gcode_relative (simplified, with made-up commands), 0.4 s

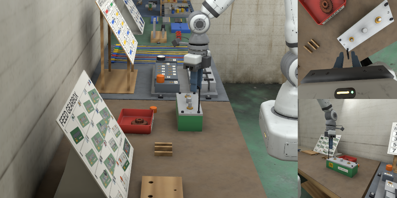R 407 27 159, 0 0 -100, -45 -89 0, 24. Base. Camera 408 1660 672, 9 -94 -33, -99 -10 1

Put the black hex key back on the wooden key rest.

G91 G1 X8.4 Y14.9 Z26.0 A-3.0 B-5.2 C-11.7 S21.1
